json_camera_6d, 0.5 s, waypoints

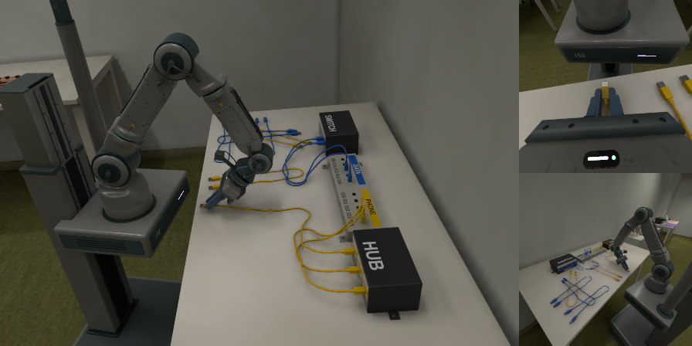R -149 91 1347, -68 59 43, 7 -53 84, 13. Base. Camera 816, -8 -84 -54
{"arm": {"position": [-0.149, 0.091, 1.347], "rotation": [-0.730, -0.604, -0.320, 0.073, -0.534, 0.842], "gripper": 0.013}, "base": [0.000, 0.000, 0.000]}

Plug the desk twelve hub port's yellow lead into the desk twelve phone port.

{"arm": {"position": [-0.066, 0.022, 1.283], "rotation": [-0.898, -0.398, -0.190, 0.058, -0.534, 0.843], "gripper": 0.000}, "base": [0.000, 0.000, 0.001]}
